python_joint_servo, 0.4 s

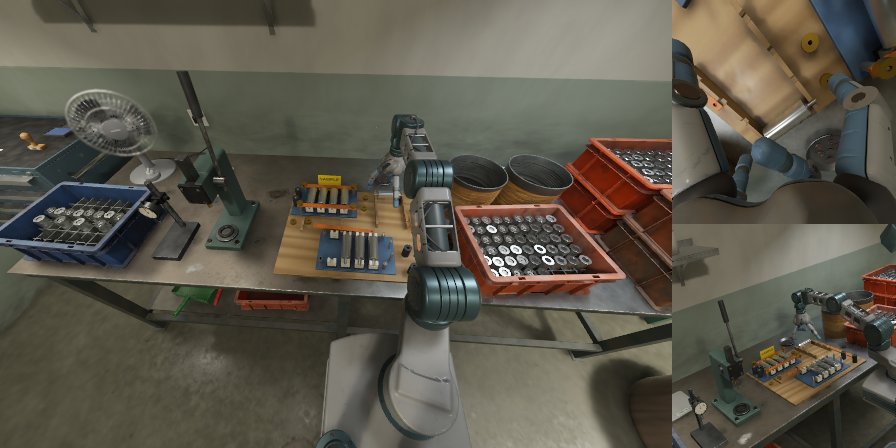R joints 12 -16 59 40 0 81 -1, 752 2 919, -1 0 -100, 100 9 -1, 84, tips 0 -126 135, 85 0 158, 0 -24 99, -85 0 158. Torso joints 576. Base. Head 4 50. Camera 17 169 1543, 64 5 -77, 8 -100 0
arm.servo_j([0.214, -0.283, 1.035, 0.696, -0.006, 1.416, -0.013])
arm.gripper.move(0.084)
arm.move_thumb(0.000, -0.126, 0.135)
arm.move_index(0.085, 0.000, 0.158)
arm.move_middle(0.000, -0.024, 0.099)
arm.move_ring(-0.085, 0.000, 0.158)
torso.move(0.576)
base.move(0.000, 0.000, 0.000)
head.move(0.078, 0.880)

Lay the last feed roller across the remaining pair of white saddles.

arm.servo_j([0.098, -0.125, 1.221, 0.431, 0.077, 1.488, -0.049])
arm.gripper.move(0.083)
arm.move_thumb(0.000, -0.127, 0.135)
arm.move_middle(0.000, -0.023, 0.099)
